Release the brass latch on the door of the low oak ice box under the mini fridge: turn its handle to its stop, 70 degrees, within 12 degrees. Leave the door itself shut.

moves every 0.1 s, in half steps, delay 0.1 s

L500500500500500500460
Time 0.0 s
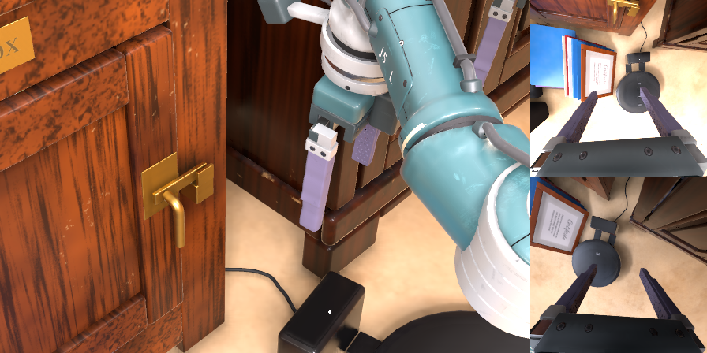C541 R561640454488599495536509593080e617588482 L516628391496599515554489584080e536584333

L493510511503498506460
L481524526506496517460
L465540544511494529500
L453550559517494540500
L448558566521492547460
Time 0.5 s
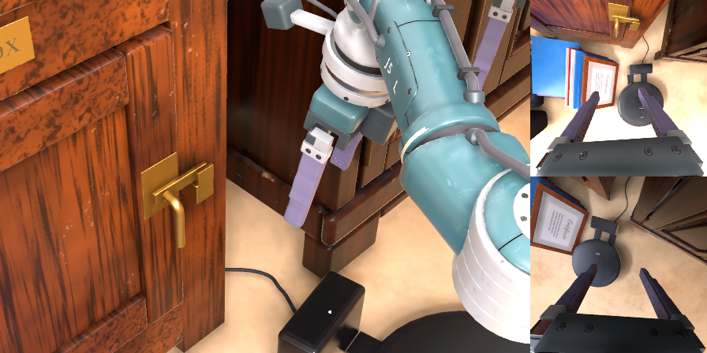C541 R560640454488599495536509593080e617588482 L510634398482597519552493585068e536586333

L446558568521492549467
L442558566521492549500
L440556564521492549500
L445550554519492544500
L453540539516494536500
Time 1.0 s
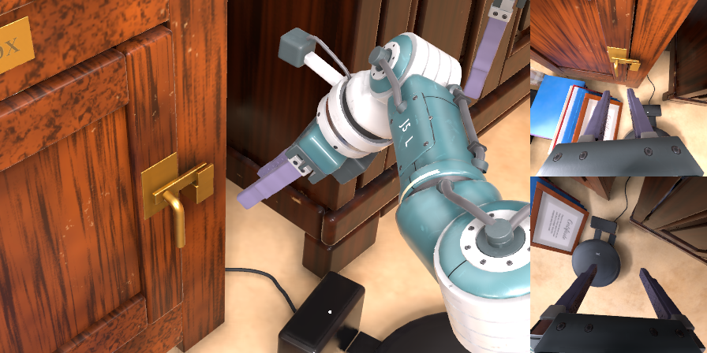C541 R560640454488599495536509593080e617588482 L496649414445577531548499588031e536598339

L469526523509496523500
L485512508505498511500
hold
hold
hold
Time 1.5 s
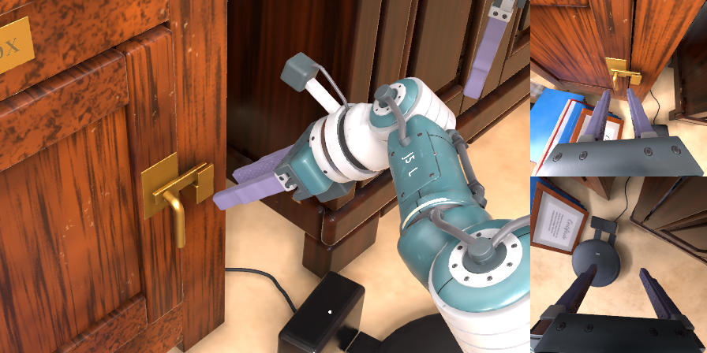C541 R561640454488599495536509593080e617588482 L491653418434567534546500589031e538606343

L481520504
L463540508500500502500
L452552511
L452552513
L456546517500498500500
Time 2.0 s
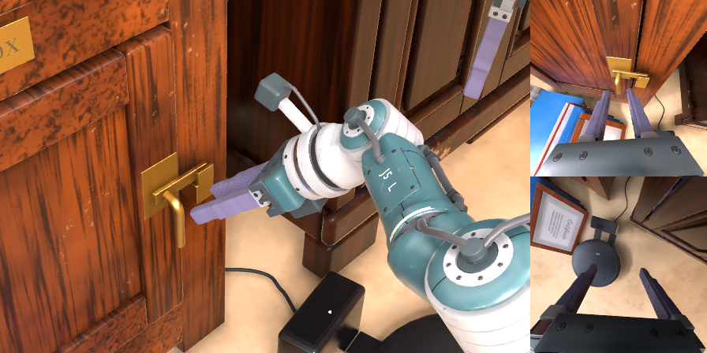C541 R561640454488599495536509593080e617588482 L484661419434567534546500589031e538609346

L460540517
L470530517
L479522512
L489512507
hold
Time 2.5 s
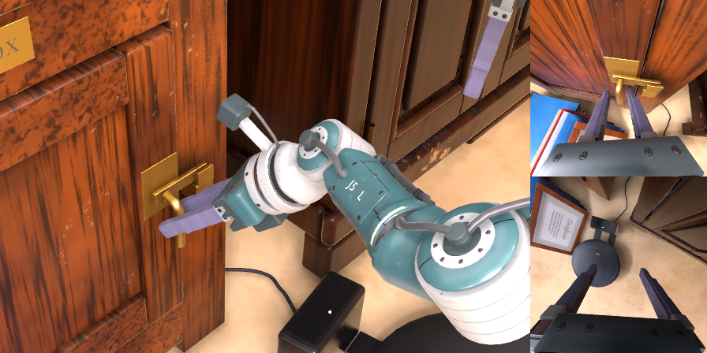C541 R560640454488599495536509593080e617588482 L476669423434567533545500589031e539613354

hold
hold
L500500498500500500477
hold
hold
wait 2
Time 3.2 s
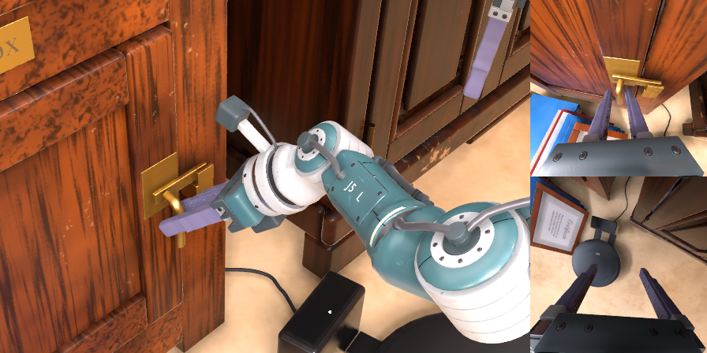C541 R561640454488599495536509593080e617588482 L476669423434567534545500589019e539613355

hold
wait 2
L498500500
Le488482501
Le482472502
Le479468504
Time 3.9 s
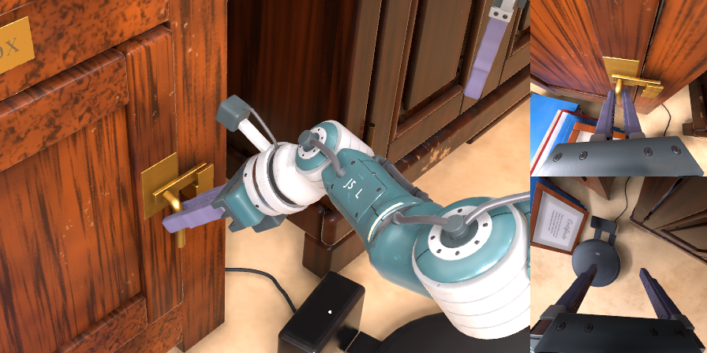C541 R561640454488599495536509593080e617588482 L476669423434567534545500589012e538612355

Le481470504
Le483470506
Le485472508
Le485472510
Le487472511
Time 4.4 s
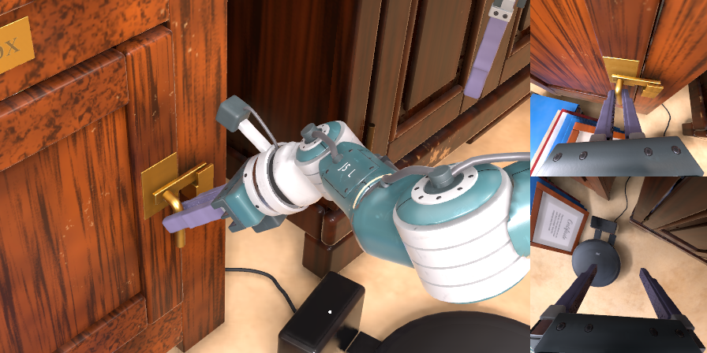C541 R561640454488599495536509593080e617588482 L476669423434567534545500589012e533605356

Le486472513
L498500500502500498500e491476507
L500500502511500493500e494484497
L502500504520500486500
L504498504528500481500
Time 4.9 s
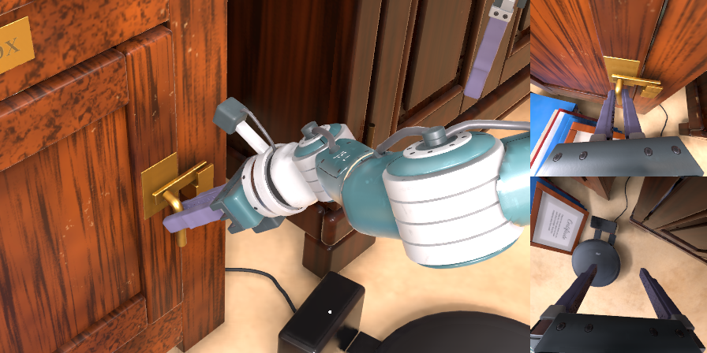C541 R561640454488599495536509593080e617588482 L476669423436567537545495589012e531599358

L503498506533498478500
L503498506535498476500
L503498506535498476500
L501496506533496478500
L501496506533496478500
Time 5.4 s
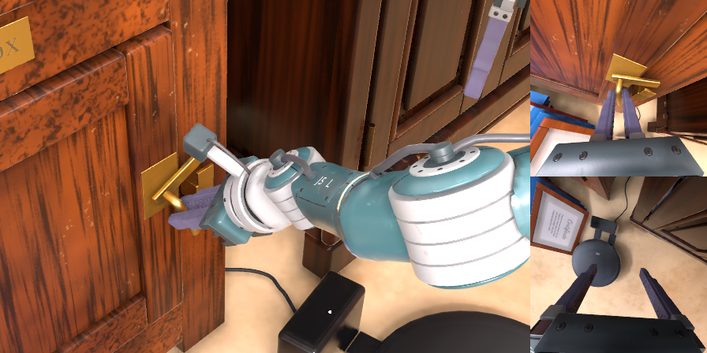C541 R561640454488599495536509593080e617588482 L478669425449566555541462583012e531598353

L501496506535494476500
L501494506535494476500
L501494506533494476500
L502494504533496476500
L502494504533494476500
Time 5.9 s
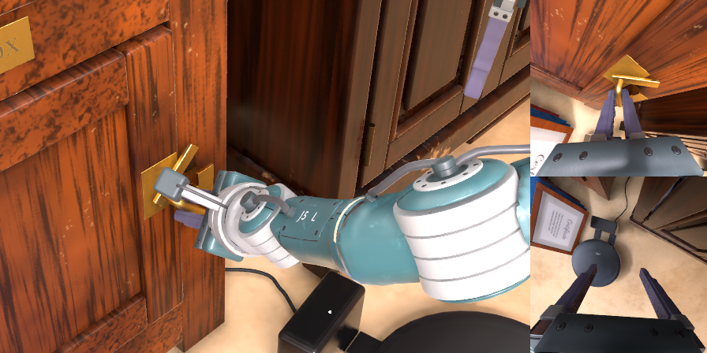C541 R561640454488599495536509593080e617588482 L479668427460557572527433569012e532599351

L500494504531494473500
L500494504531494473500
L498494504531494473500
L498494504529496475500
L496494504523496478500
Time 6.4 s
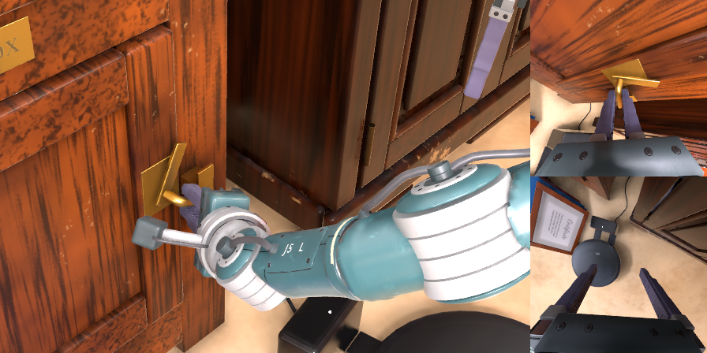C541 R561640454488599495536509593080e617588482 L480666428469543585507412548012e533602353

L496498502514498487500
hold
hold
hold
L494500501500498496518
hold
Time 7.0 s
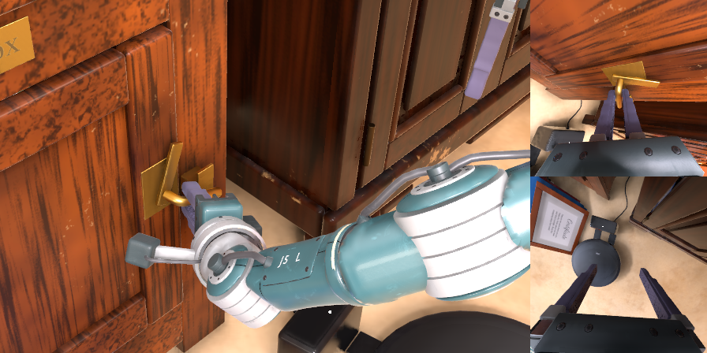C541 R561640454488599495536509593080e617588482 L480665428472539588501409541012e533605356

hold
L494500501502498498500
hold
hold
hold
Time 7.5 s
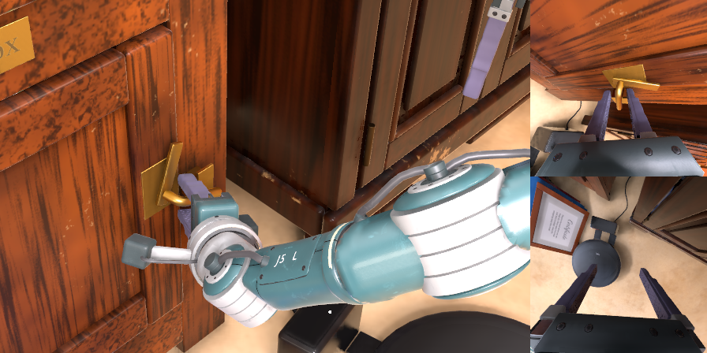C541 R560640454488599495536509593080e617588482 L479665428472539588500408540030e533605357

hold
L502500500
hold
Le507510493
hold
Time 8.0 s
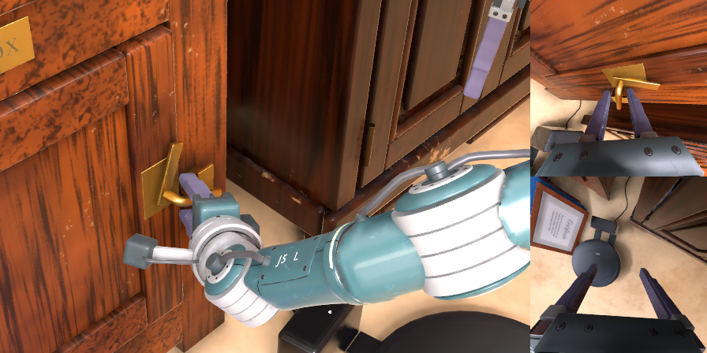C541 R560640454488599495536509593080e617588482 L479665428472539588500408540030e533605357

Le511516489
hold
Le511516491
hold
Le513516495
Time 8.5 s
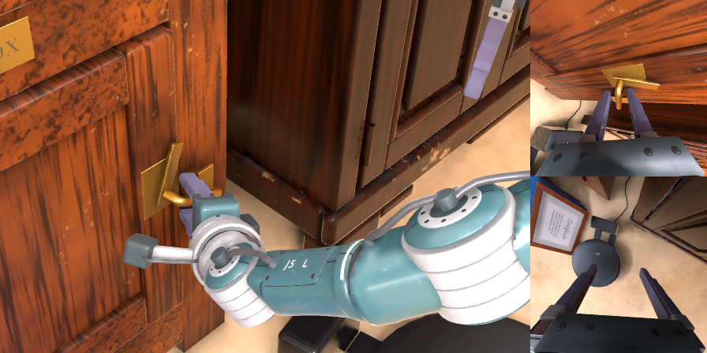C541 R561640454488599495536509593080e617588482 L479665428472539588500409540030e536609354

L500498496
L507494479e509504471
L512484463498500502500
L526478447489500509500
L541474442480502516500
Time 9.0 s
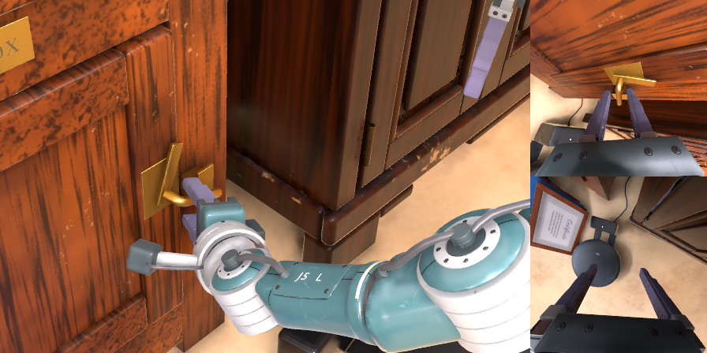C541 R561640454488599495536509593080e617588482 L481663424471540587500409542030e538610349

L559476444473504521500
L570476452469504523500
L571480464472504519500
L563484475476504517500
L544490485484504512500
